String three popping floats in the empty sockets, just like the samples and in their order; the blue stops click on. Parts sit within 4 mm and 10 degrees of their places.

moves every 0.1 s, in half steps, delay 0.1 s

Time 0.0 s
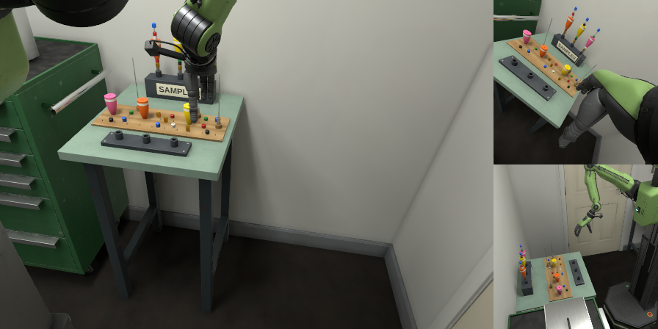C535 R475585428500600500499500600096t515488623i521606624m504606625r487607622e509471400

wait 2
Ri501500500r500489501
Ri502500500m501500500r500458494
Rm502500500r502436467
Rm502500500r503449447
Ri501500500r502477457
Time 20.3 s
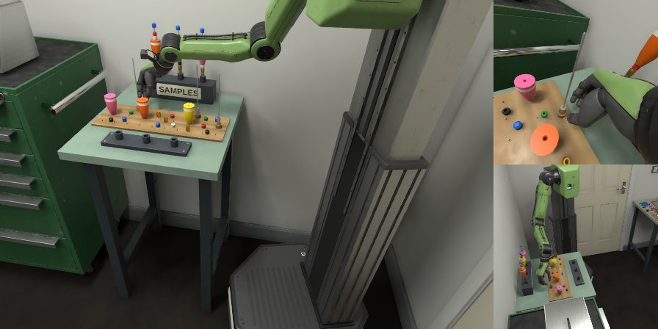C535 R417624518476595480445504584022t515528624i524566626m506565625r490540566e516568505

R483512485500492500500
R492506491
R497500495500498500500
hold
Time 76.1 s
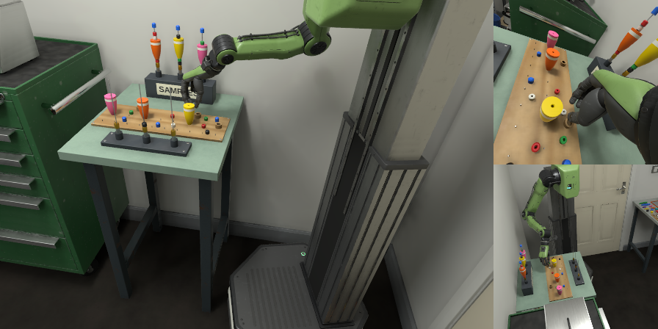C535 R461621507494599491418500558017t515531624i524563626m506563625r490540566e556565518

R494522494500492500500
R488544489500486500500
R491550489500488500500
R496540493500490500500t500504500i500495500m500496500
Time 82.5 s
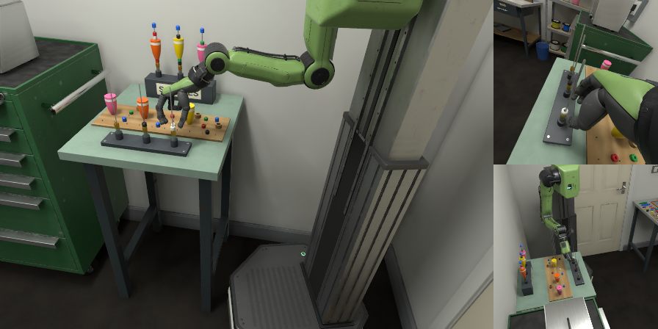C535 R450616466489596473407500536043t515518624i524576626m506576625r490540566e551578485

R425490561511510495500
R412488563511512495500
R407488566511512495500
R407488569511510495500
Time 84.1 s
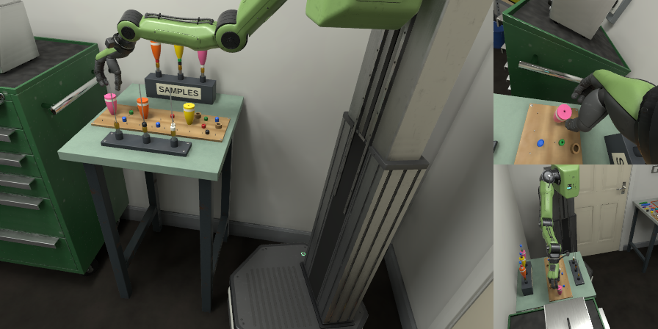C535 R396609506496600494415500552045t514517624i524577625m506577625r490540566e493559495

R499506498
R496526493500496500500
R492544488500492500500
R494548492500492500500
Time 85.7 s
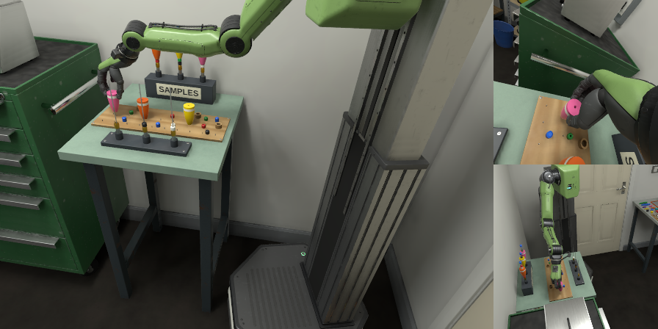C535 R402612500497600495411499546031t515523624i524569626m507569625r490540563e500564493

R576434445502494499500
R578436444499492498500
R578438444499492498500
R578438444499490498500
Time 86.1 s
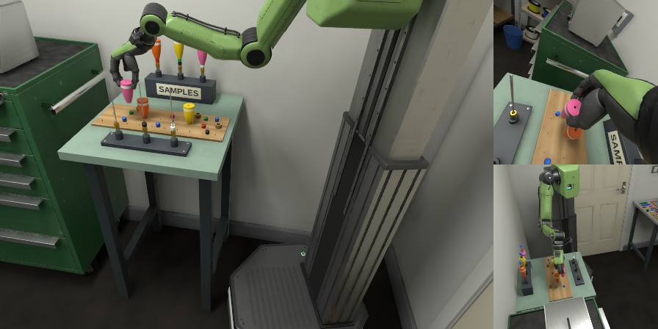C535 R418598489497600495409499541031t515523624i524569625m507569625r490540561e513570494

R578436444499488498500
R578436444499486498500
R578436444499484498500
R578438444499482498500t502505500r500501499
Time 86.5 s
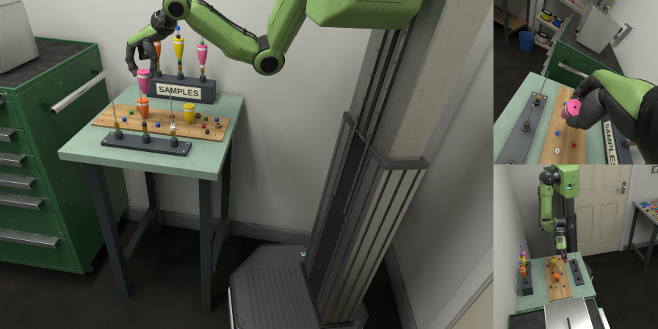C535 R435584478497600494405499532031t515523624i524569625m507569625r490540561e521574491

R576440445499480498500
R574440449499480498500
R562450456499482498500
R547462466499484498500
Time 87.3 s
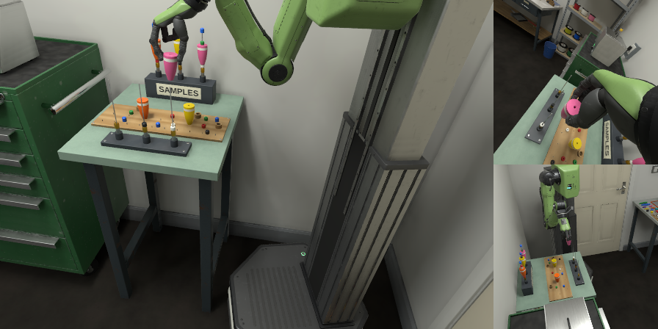C535 R454569466499600493401500515031t515523625i523569625m506569625r490541560e524576481

R501500497500498500500
R500500486500492500500
R500500474500486500500
R501502468500484500500
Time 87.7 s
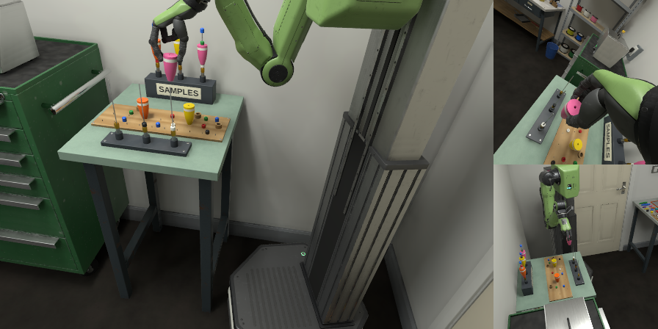C535 R454569464499600493401500512031t515523625i523569625m506569625r490541560e524577480

R502504470500484500500
R501506480500488500500
R501508490
R501512497
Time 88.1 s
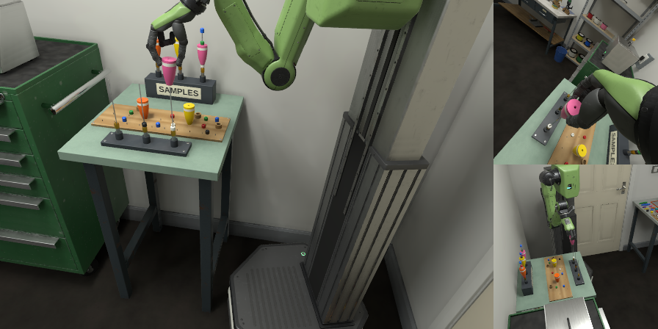C535 R454570459500600493400500502031t515523625i523569625m506569625r490541560e526577473

R502522499
R502538499
R502558499500498500500
R500572500
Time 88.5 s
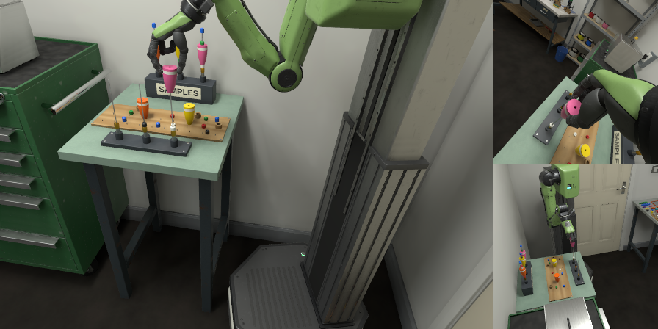C535 R455578459500600493400500501031t515523625i523569625m506569625r490541560e533578474

R500580500
R500582500
R500576500
R500558500
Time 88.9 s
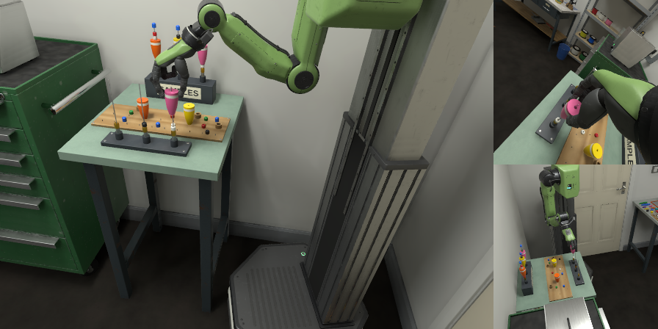C535 R455593459500600493400500501031t515523625i523569625m506569625r490541560e542579475

R502538499t500504499i500498500
R500520500t500501500i500499500m500499500
R500510500t500499500i500501500m500501500
Rt500497500i500502500m500503500
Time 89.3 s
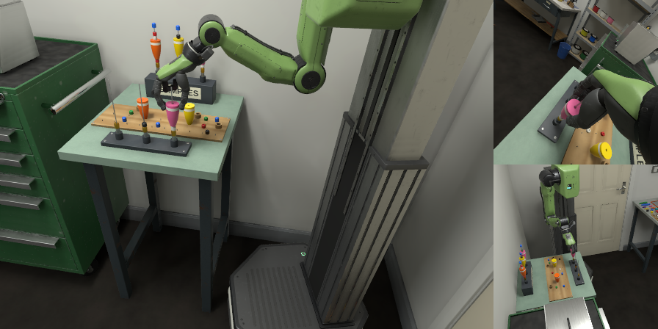C535 R454601459500600493400500501032t515523625i524570626m506569625r490541560e546579475

Rt500496500i500504500m500504500
Rt500495500i500505500m500505500
Rt500494500i500506500m500506500r500499503
Rr500499504
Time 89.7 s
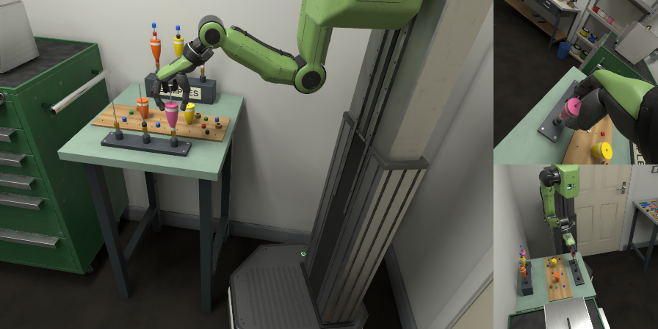C535 R454601459500600493400500501043t515517625i524576626m506575625r490541561e546579475

R500502507r500499504
R493512533503510501500r500500503
R486524562503520501500t500508500i500494500m501495500r500500502
R478534586504528502500t500514500i500487500m501488500
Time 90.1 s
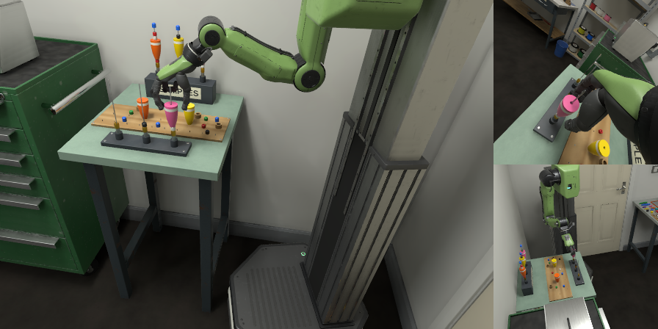C535 R453603466499600494400500508045t515516625i524577626m506577625r490540565e546578482

R476540602502532503500i500487500m500488500
R475542608502534503500t500503499i500497499m500499499
R477540606502532503500t500505499i500497499m500498499r500500498
R477538604504530502500i500497500m500496500r500500501
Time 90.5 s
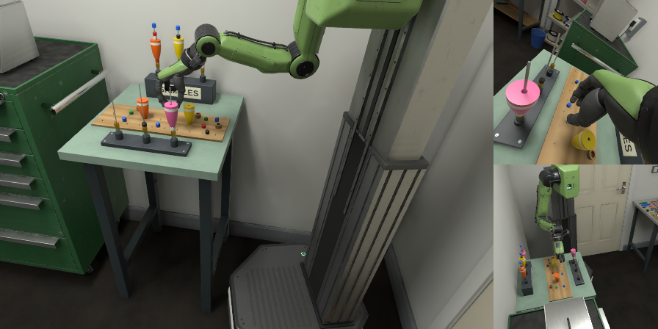C535 R448612487496600496405498531026t515527624i524567625m506569625r490540565e544575500

R484538599503528501500t500503499i500497500m500497500r500500499
R495538583501522502500t500502500i500498500m500498500r500500498
R506534560501514504500m500498500r500500501
R509520532t500502500i500498500m500498500r500500501
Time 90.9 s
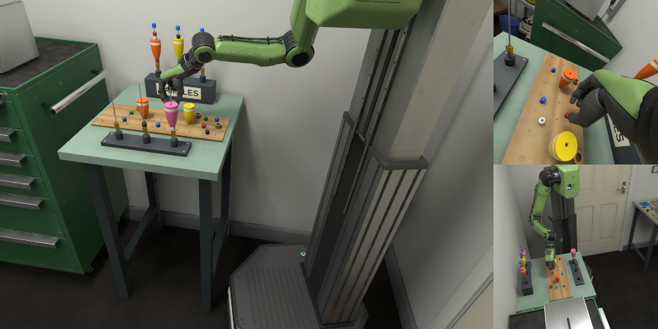C535 R445620503495600497411497545018t515531624i524563625m506565625r490540564e543571508

Rr500500499
Rt500501500i500499500r500500501
R498498501500500500500t500499500i500501500r500500501
hold
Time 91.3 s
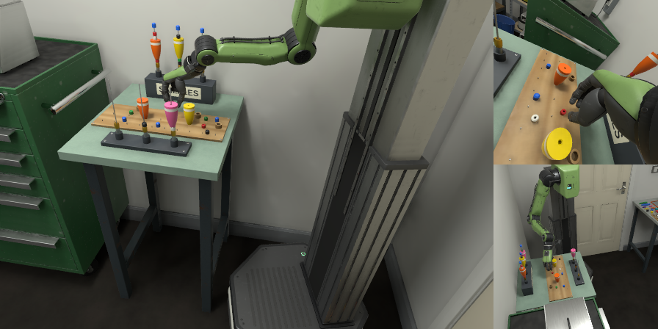C535 R446621505494600498411496546015t515532624i524562625m506563625r490540566e544570511

R500504500
R494526494500494500500
R489544491500490500500
R490548492500492500500
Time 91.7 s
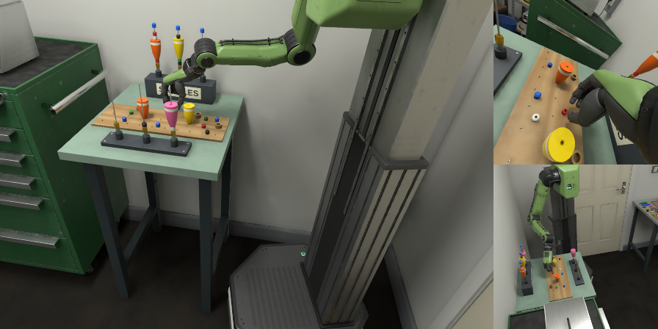C535 R445626505494600497410496543017t515531624i524563625m506563625r490540566e543571508

R497538495500494500500t500503500i500495500m500496500
R499522498
Ri500495500m500496500
R500502500t500503500m500497500
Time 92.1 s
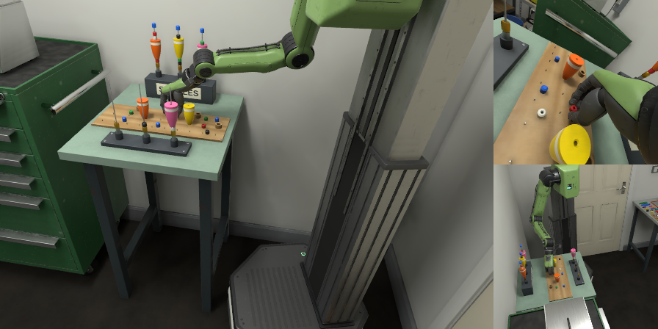C535 R445632504494600497409496541010t515533624i524558625m506559625r490540566e543572506

R500502500
Rt500503500
Rt501502499i499498499r500500499
R497498499t501503499i499497499m500499499r500500497
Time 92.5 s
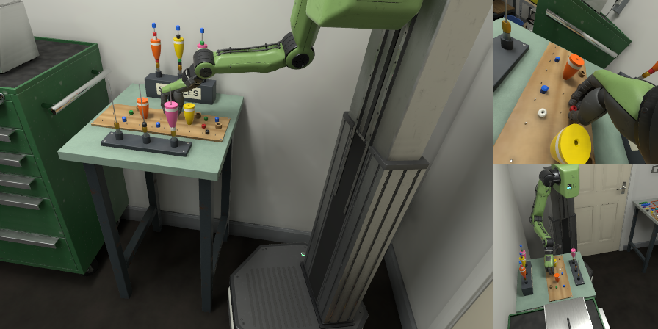C535 R445632504494600497409496540009t514534624i524558626m506558625r490540566e543572506

R488480489500498500500m500498499
R475458473501496502500r500500497
R464438459503494501500r500501498
R454428449502492499500r500501498
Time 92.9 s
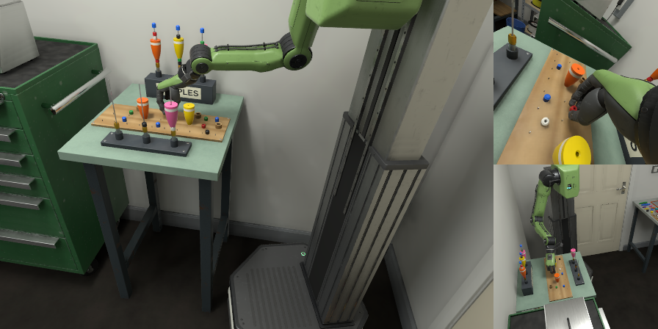C535 R441626500494600497408495539008t515534624i523557625m506557625r490540563e541573505

R448422443500492500500
R448424443500490500500
R449424445500490500500
R449424448500488500500
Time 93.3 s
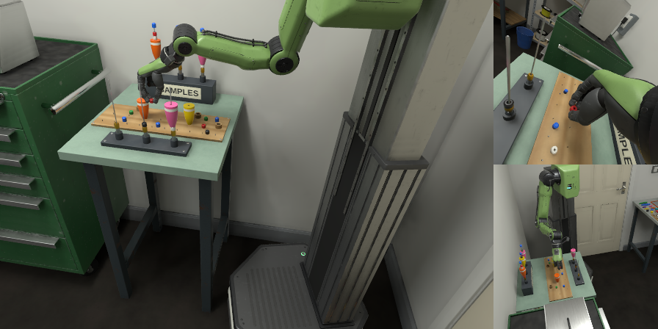C535 R429608487494600497405495532008t515534624i523557625m506557625r490541561e527574495

R448424446500488500500
R449426445499486498500
R450426447499486498500
R452430450498486501500
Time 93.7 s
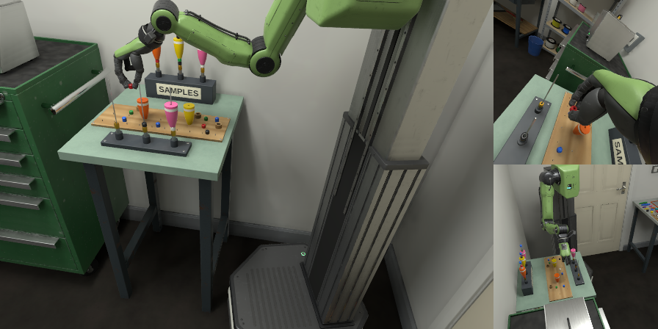C535 R419592476495600496403496522008t515534624i523557625m506557625r490541561e512572486

R461442459498488501500
R472456468500490500500
R483476482
hold
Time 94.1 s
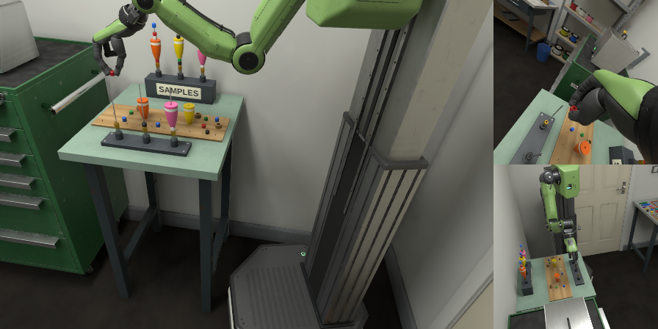C535 R412582469495600496401496515008t515534624i523557625m506557625r490541561e503569480

R502500499
hold
R499500496500500500500
R496502483500492500500
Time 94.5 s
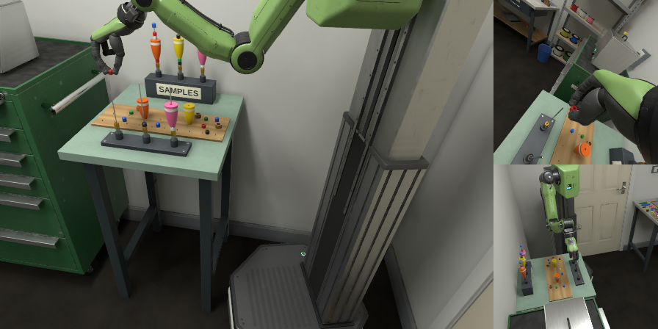C535 R412582469495600495401496515008t515534624i523557625m506557625r490541561e503569480

R495502474503488501500
R497504478503488501500
R498508487
R500512493
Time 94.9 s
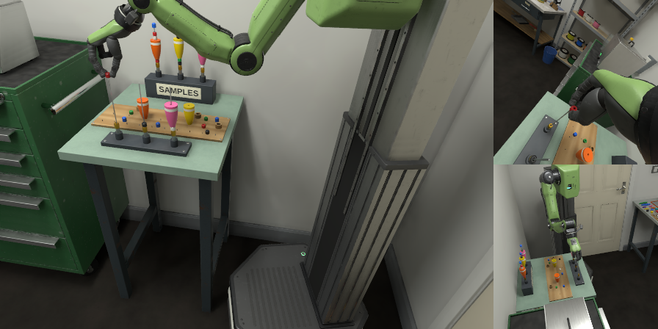C535 R412583465495600497400495508008t515534624i523557625m506557625r490541561e503569477

R501518497
R500526500497504499500
R501532502493510500500
R501530502488516501500
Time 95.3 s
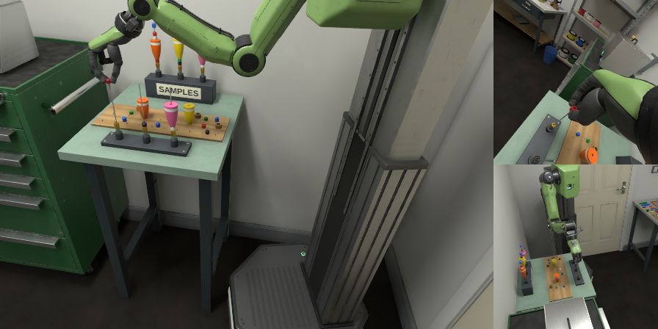C535 R412588464495600494401496511008t515534624i523557625m506557625r490541561e505570477

R502524503486520500500t500504499i500498500r500500499
R502520503484522501500
R502520503482524502500
R502520503482524502500
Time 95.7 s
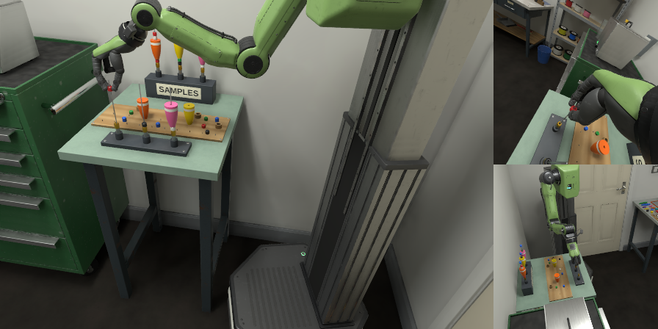C535 R412593465493598483404498527008t514534624i524557626m506557625r490541560e508571478

R502518503483522504500
R502522503483520504500
R501528502485518503500
R501542502489512502500
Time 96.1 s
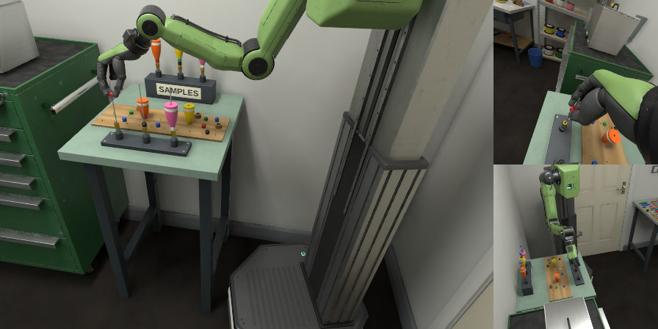C535 R412597465488596474408499540008t514534624i524557626m506557625r490541560e511572479

R501558502
R500570500498500501500
R500570500
R500558500
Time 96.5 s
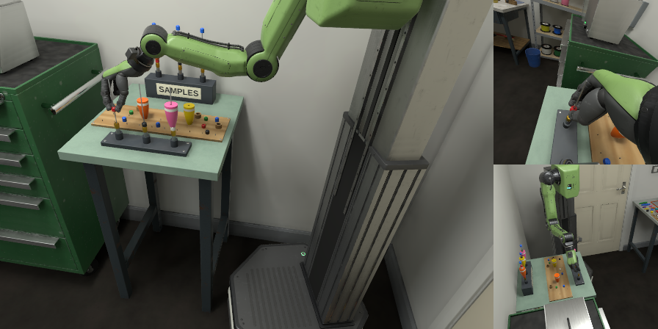C535 R412611465486595471410500543008t514534624i524557626m506557625r490541560e514574479

R500538500t500502500m500499500
R500520500t500501500i500499500
Rt500499500i500501500m500501500
R500502500500500500500t500498500i500503500m500503500
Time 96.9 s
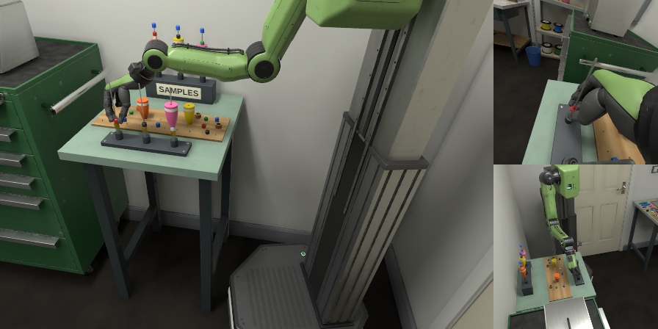C535 R412617465486594470409500542009t514533624i524557626m506557625r490541560e515574479

Rt500496500i500504500m500504500
Rt500496500i500504500m500504500
Rt500498500i500506500m500504500r500499502
Rt501500500i500504500r500499504
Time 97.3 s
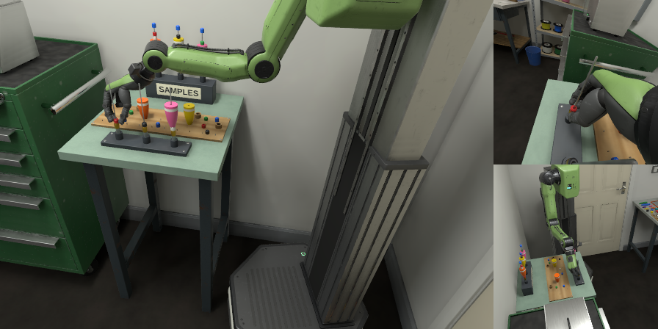C535 R412617465486595470409500542016t514530624i524561626m506562625r490541560e515574478

R502498506t501497500i500506499m500505500r500499504
R507494524504502499500t501488500i500512499m500512500r500500503
R514490546508504497500t500487500i500512500m500512500r500500502
R521484565512506492500
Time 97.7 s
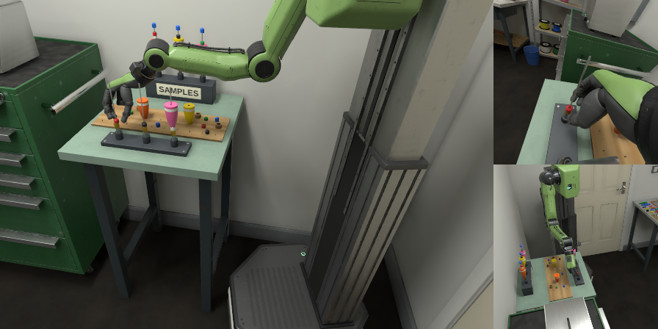C535 R413616470487595473410500544037t515521624i524573625m506573625r490540565e516574482

R526482579513508491500t500496500r500500501
R527482585515510490500
R525482584515510490500
R524482580516508492500
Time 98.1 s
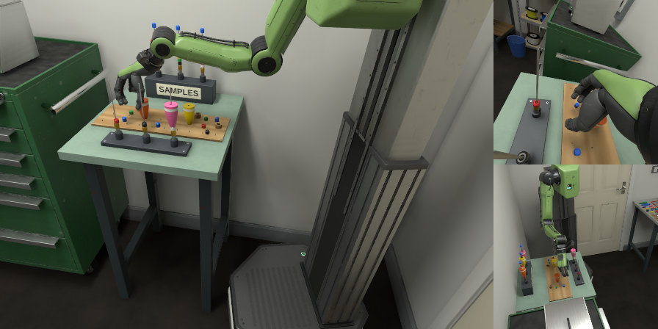C535 R419612487492598484413501550044t515517624i524576626m506576625r490540566e518573492

R524484576514508493500
R520486563512508492500
R515488548508508494500
R508494526505504497500
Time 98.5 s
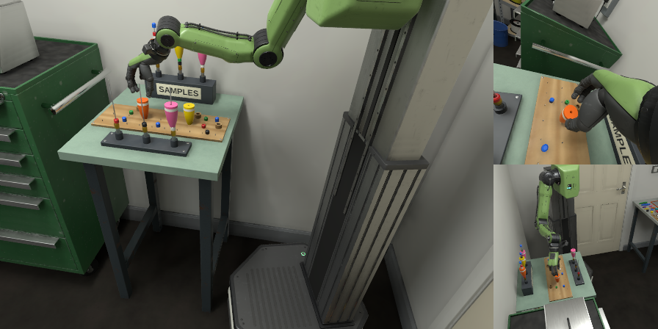C535 R423609501496600493416500555044t515517624i524576626m506576625r490540566e519570501

hold
hold
R500502500
R495522496500494500500
R492544491500490500500
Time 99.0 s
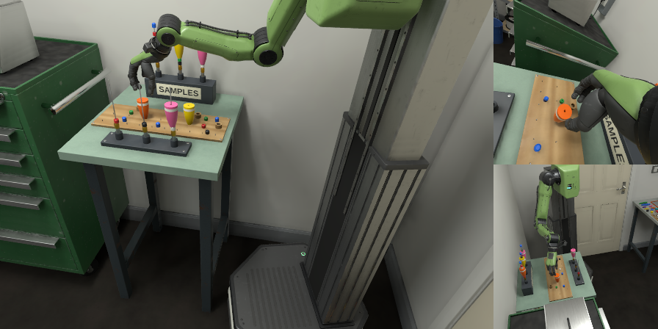C535 R423610502496600494416500555044t515517624i524576626m506576625r490540566e519570501

R492548491500490500500
R496540493500494500500t500505500i500495500m500496500
R498524497500496500500t500506500
Ri500494500m500496500
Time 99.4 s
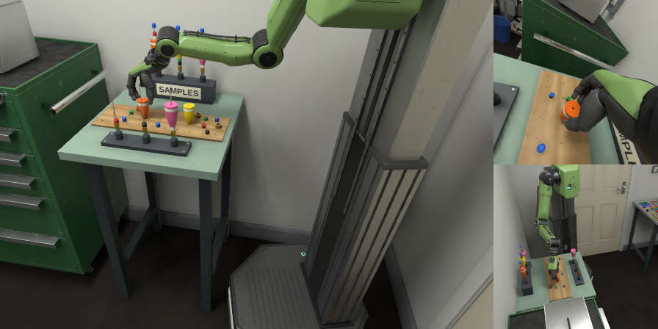C535 R422619501497600494413501550040t515519624i524574626m506574625r490540566e519571499

Rt500504500i500494500m500496500
R500500500t500504500m500496500
Rt500499500i500499500m500499500
Rt500504499i499498499r500500499
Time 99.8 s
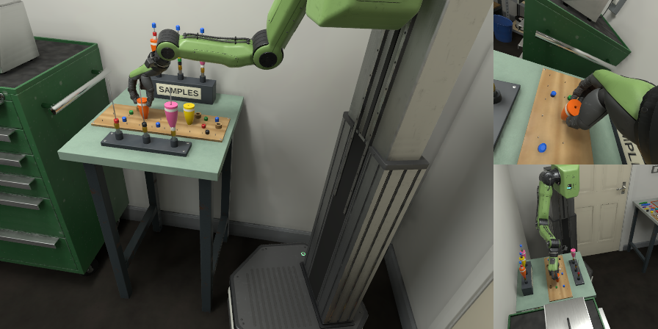C535 R422619501497600494413500549032t515522624i524569626m506570625r490540566e519571499

R501496497r500500497
R499476491500498500500t501505499i500497499m500499499
R494452480501496502500m500498500r500500497
R487428463501492502500r500501498
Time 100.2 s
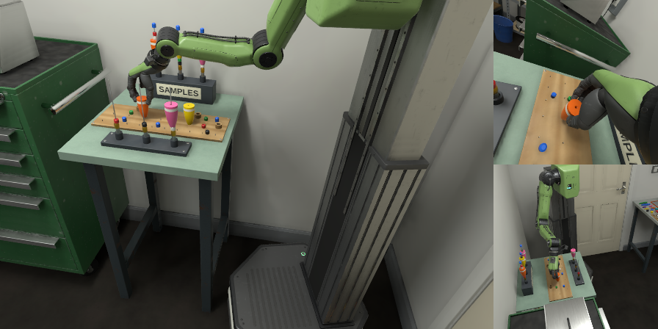C535 R421614499497600494412500548031t515523624i524569625m506570625r490540563e519571498

R483414449500490500500r500501498
R482410444500488500500
R482410444500486500500
R481410443499486498500
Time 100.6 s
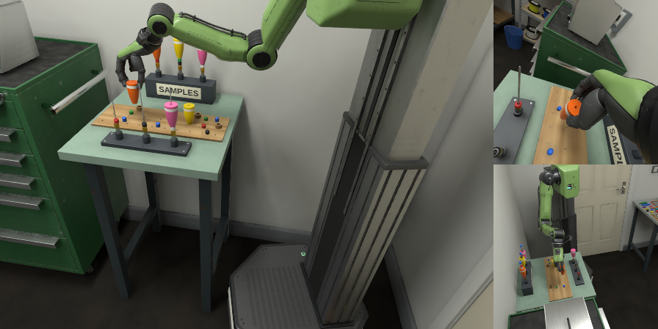C535 R418596488496600494409499540031t515523624i524569625m506570625r490541561e512570493

R480408444499486498500
R481410446499484498500
R483416449500484500500
R486428457500486500500
